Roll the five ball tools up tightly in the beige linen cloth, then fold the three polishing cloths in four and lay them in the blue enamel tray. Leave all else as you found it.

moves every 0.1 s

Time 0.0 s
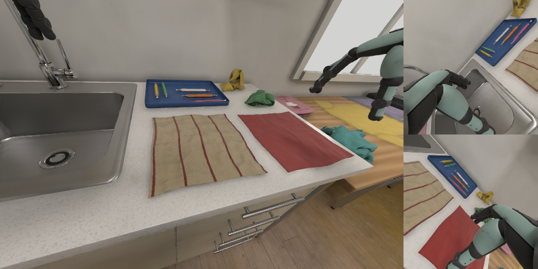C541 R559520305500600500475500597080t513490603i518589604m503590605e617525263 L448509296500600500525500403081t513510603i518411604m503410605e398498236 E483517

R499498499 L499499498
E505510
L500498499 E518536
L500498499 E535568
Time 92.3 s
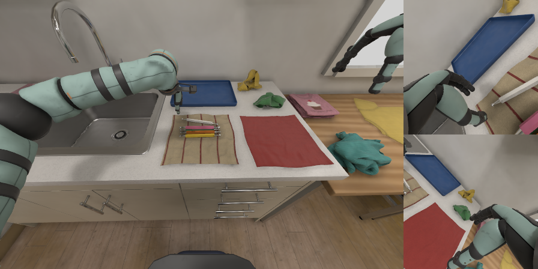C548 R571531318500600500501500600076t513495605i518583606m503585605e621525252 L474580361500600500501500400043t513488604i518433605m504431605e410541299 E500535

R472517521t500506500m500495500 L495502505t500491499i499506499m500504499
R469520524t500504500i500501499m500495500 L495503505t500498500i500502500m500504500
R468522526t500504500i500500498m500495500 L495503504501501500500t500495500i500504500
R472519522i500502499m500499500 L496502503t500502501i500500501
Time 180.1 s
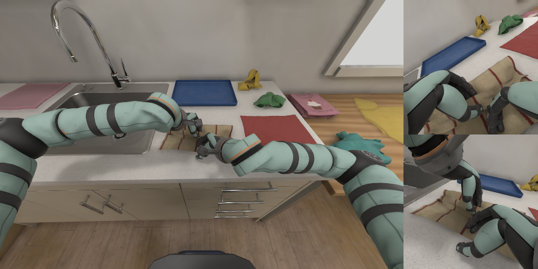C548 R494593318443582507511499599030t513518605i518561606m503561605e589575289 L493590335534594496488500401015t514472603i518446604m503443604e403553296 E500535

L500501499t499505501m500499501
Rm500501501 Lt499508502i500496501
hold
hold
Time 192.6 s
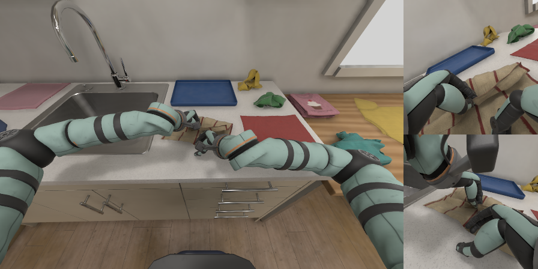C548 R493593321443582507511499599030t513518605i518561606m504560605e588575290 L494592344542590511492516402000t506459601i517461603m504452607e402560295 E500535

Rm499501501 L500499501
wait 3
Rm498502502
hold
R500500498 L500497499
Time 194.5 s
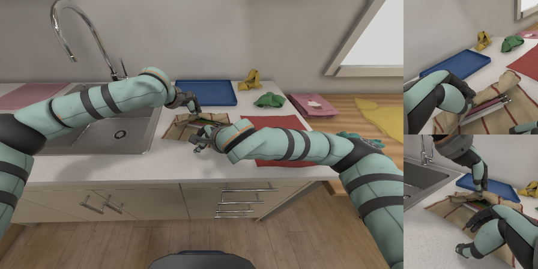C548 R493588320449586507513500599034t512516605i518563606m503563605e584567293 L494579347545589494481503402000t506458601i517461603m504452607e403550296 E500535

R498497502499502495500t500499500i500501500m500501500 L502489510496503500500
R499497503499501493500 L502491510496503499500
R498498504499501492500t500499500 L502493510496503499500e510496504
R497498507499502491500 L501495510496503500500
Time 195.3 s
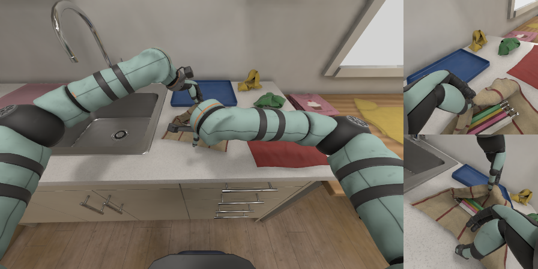C548 R492588327473596504518501598037t512515605i518565606m503565605e572556300 L496574357545587477471490405000t506458601i517461603m504452607e412548300 E500535

R498498511499502489500t500499500i500501500m500501500 L502498509497502500500
R498499508499502490500t500499500 L502498506497501500500
R499499506499501492500 L501498504499501500500
R499499505499501494500
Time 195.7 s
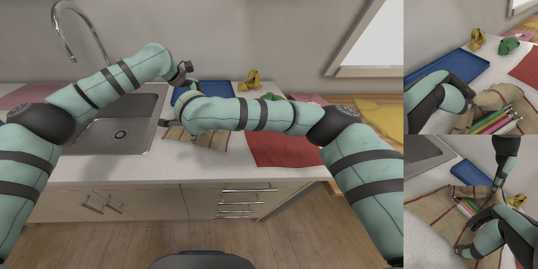C548 R491588332491600502521500598039t513514605i518565606m503566605e565551301 L497574361544585471468485406000t506458601i517461603m504452607e417548301 E500535

R499501504499501495500
R499502503499501495500
R500503502500501496500
R500503501500501497500
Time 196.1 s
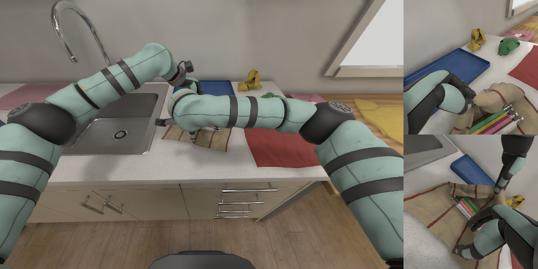C548 R491589334498600500523500597039t513513605i518565606m503566605e561549302 L497574361544585472468485406000t506458601i517461603m504452607e417548301 E500535

R500503500
R501502499500500499500
R501502499
R500501499 L500498499499500500500
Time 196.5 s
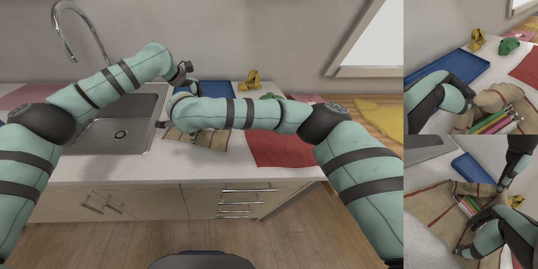C548 R491591335500600500523500597039t513513605i518565606m503566605e560550302 L497574361544585472468485406000t506458601i517461603m504452607e417548301 E500535

R500501498
hold
R501499499
hold
hold
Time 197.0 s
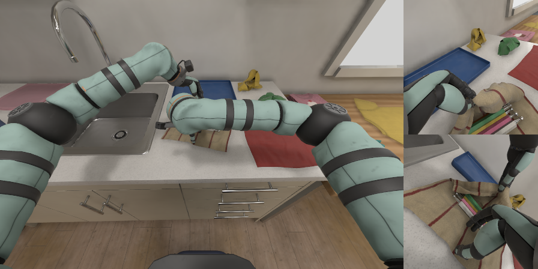C548 R491592335500600500523500597039t513513605i518565606m503566605e560550302 L497574362544585471468485407000t506458601i517461603m504451607e417548301 E500535

R500500499
R500501499
R500502498 L501499498
R501502498
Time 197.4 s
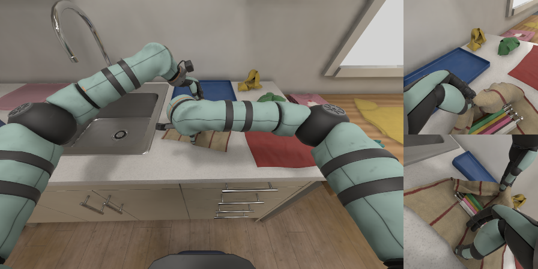C548 R491594335500600500523500597039t513513605i518565606m503566605e560551302 L497574361544585471468485406000t506458601i517461603m504452607e417548301 E500535

R501502499
R500502499
R500502498
R500501498
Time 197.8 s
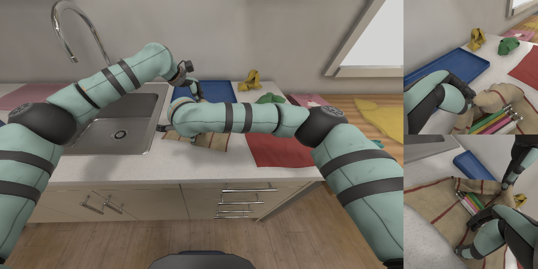C548 R491595335500600500523500597039t513514605i518566606m503566605e560552302 L497574361544585471468485406000t506458601i517461603m504452607e417548301 E500535

hold
R501501499t500499500
hold
L500498499
Rt500499500
hold
Ri499500499m501499500
Rt500502500i500498500m500499500
R500501499t501510499i500493499m500497499
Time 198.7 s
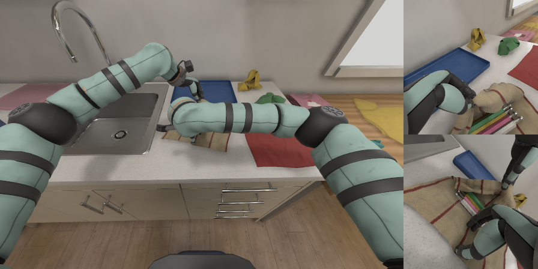C548 R491595335500600500523500597039t513514604i518565605m504565605e560552302 L497574362544585471468485407000t506458601i517461603m504452607e417548301 E500535

R500501500t501520496i500487498m500494499
R501501500t503530491i499481495m500490498
R501501500t503527490i499482495m500489498
R501500500t502516493i500488496m500490498
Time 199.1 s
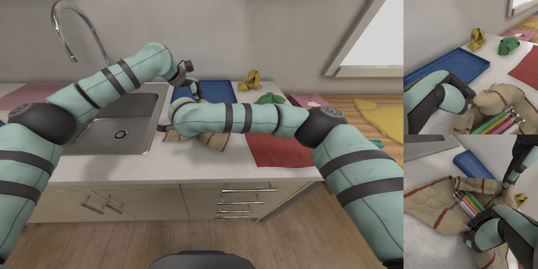C548 R491595335500600500523500597000t515539598i517549602m503554603e560553302 L497574361544585471468484407000t506458601i517461603m504452607e417548301 E500535

Rt501508497i500491498m500493499
Rt500505499i500492498m500496500
R500499500t500507498i499490497m500497500
Rt500506498i500491497m500497500
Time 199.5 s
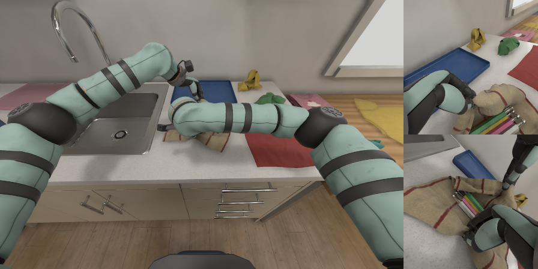C548 R491595336500600500523500597000t514539600i517549603m503549603e560553302 L497574362544585471468485406000t506458601i517461603m504452607e417548301 E500535

R501499500t500509497i500489497m500496500
R501500500t500508497
R501500500t501515493i499484494m500494498
Rt502516492
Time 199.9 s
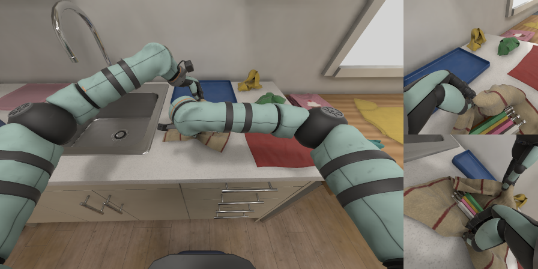C548 R491595336500600500523500597000t514539600i519548604m503547603e560553302 L497574362544585471468485406000t506458601i517461603m504452607e417548301 E500535

R500500500t502518490i498483492m501494497
R500500500t502519490i497483492m501494497
R500500500
hold
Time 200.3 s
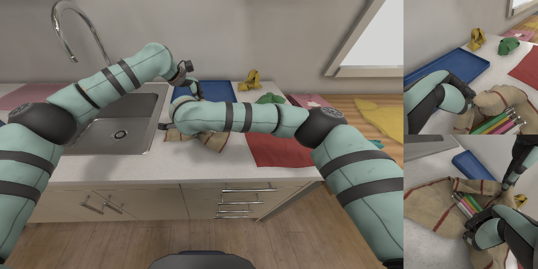C548 R491595337500600500523500597000t514540600i521546604m504546603e560553302 L497574362544585471468484407000t506458601i517461603m504452607e417548301 E500535

Rt503519490i496484493m500493498
Rm500493497
Ri497483492
Rt504520489i499481491m500492496
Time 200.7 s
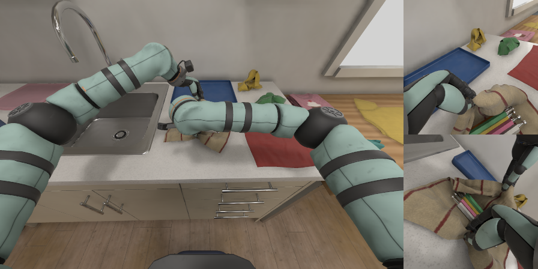C548 R491595337500600500523500597000t511540601i516547605m503546604e560553302 L497574362544585471468485406000t506458601i517461603m504452607e417548301 E500535

hold
hold
hold
R500499499500500501500 L500498499500501500500
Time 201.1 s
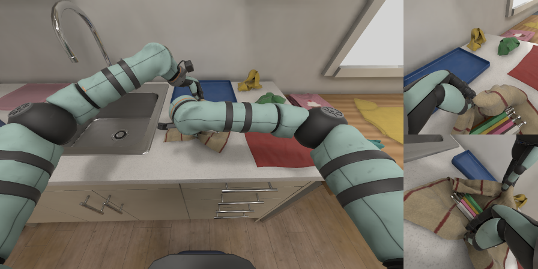C548 R491595337500600500523500597000t511540601i517546605m502546604e560553302 L497574362544585471468485406000t506458601i517461603m504452607e417548301 E500535

R500497499501500503500 L501498500
R501494499503501505500 L501498500499501500500
R501491499504501506500t505521488 L502498500499502500500
R501490500505501506500 L502498500499502500500
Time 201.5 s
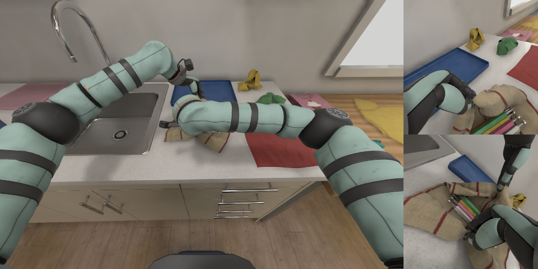C548 R491593337494600504524498597000t511540601i517546605m502546604e563553301 L497574362543585469466483407000t506458601i517461603m504451607e419548301 E500535

R501491500505501507500 L502498500499502501500
R502491501504501507500 L501498500499501501500
R502492502504501506500i499481490m502491496e508509499 L501499500498501500500
R502492502504501507500 L501499500
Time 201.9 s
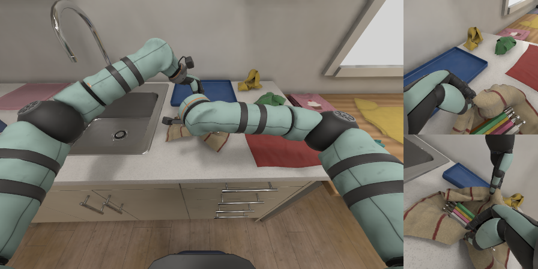C548 R491589338483598512526493596000t511540601i518546605m503546604e566554301 L497573363542584466464481409000t506458601i517461603m504451607e421547302 E500535

R502492504504501507500 L500499500499500501500
R502492504504500507500 L501498500499501501500
R502494503504500507500 L501499500499501500500
R503494503504501507500 L501499500499501500500
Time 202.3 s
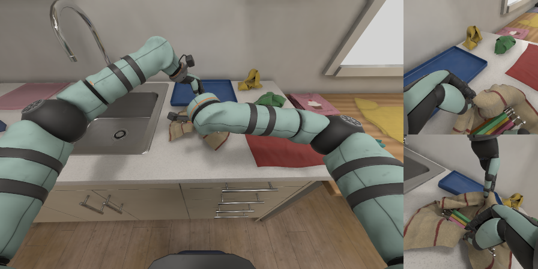C549 R492586340474595517528490596000t512539601i518545605m504546604e570557300 L498573363541584464463479409000t506458601i517461603m504451607e423547302 E500535

R502495503504502507500 L500499500
R502496504505502507500 L500499500499501500500
R502496504505502508500 L500499500499501500500
R502496503505502508500 L501499500499501501500
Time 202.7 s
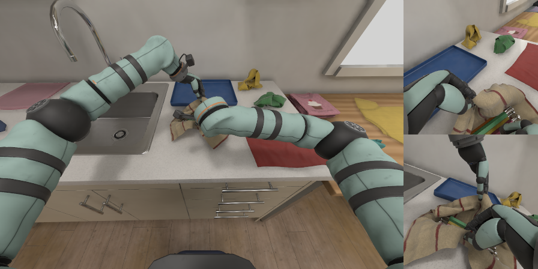C549 R493585343462589526532487594000t511539601i518545605m504546604e574560298 L498574364540583462462477410000t506458601i517461603m504451607e425547303 E500535

R502496502504502506500t505522488 L501500500
R502496502503501504500 L500500499499501500500
R501495502502500503500 L500500499
R500495501501500502500 L500501499499501500500
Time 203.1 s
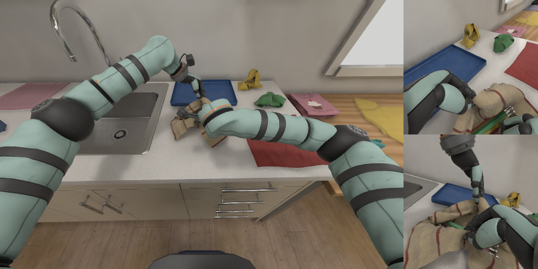C549 R493583344457586530534485593000t511540602i518545605m504546605e576562298 L498574364539583460461476411000t506458601i517461603m504451607e427547303 E500535

R500495500 L500501499
R500494500m500490495 L500501500
R501493500t505522487i498481490 L500502500499501501500
R501493500 L500503499
